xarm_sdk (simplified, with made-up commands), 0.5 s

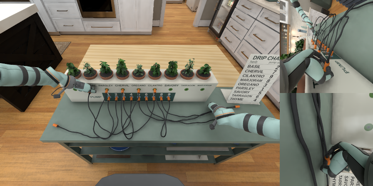R 516 -454 781, 20 -61 -77, 95 30 1, 0, tips 14 30 89, 16 48 90, 6 37 57. L 573 275 890, 48 -7 -88, 14 99 0, 2, tips 17 -29 89, 16 -49 90, 5 -38 52. Base. Head 0 45. Camera 115 1 1410, 65 0 -76, 0 -100 0
right.set_servo_cartesian([515.8, -453.6, 780.8, 179.4, 40.1, 107.1])
right.set_gripper_position(2)
right.move_thumb(14.2, 29.6, 88.5)
right.move_index(16.2, 48.2, 90.0)
right.move_middle(5.6, 36.6, 57.3)
left.set_servo_cartesian([573.0, 275.3, 890.1, -179.8, 28.7, 171.9])
left.set_gripper_position(18)
left.move_thumb(16.7, -29.0, 89.2)
left.move_index(16.1, -48.9, 90.4)
left.move_middle(5.2, -37.7, 52.1)
base.move(0.0, 0.0, 0.0)
head.move(0.0, 44.6)

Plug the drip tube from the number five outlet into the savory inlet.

right.set_servo_cartesian([517.9, -437.5, 808.9, 180.3, 39.3, 113.5])
right.set_gripper_position(0)
right.move_thumb(16.2, 39.7, 84.7)
right.move_index(17.5, 37.2, 85.4)
right.move_middle(5.7, 36.6, 54.4)
left.set_servo_cartesian([574.3, 274.4, 891.7, -179.8, 28.7, 171.4])
left.set_gripper_position(32)
left.move_thumb(16.8, -27.9, 89.2)
left.move_index(15.4, -50.0, 90.5)
left.move_middle(5.2, -37.7, 52.0)
